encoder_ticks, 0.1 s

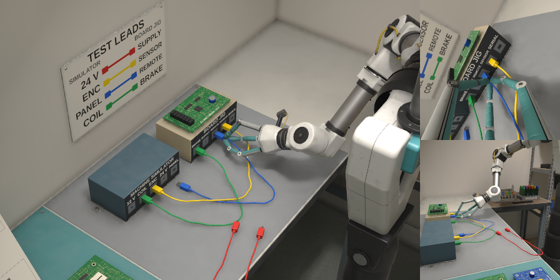R joints 56 59 -120 102 -39 -56 -48, 573 -284 41, 88 0 -47, -47 1 -88, 3, tips 0 -9 199, 7 3 200, -6 3 201. Torso joints 471. Base. Camera -284 1001 1407, 44 -61 -66, -81 -59 1
2682,2722,683,3210,1605,1413,1502,3,0,-9,199,7,3,200,-6,3,201,471,0,0,2048

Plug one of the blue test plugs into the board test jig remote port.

2691,2714,690,3198,1617,1424,1496,45,0,21,185,-35,-20,174,36,-21,174,471,0,0,2048
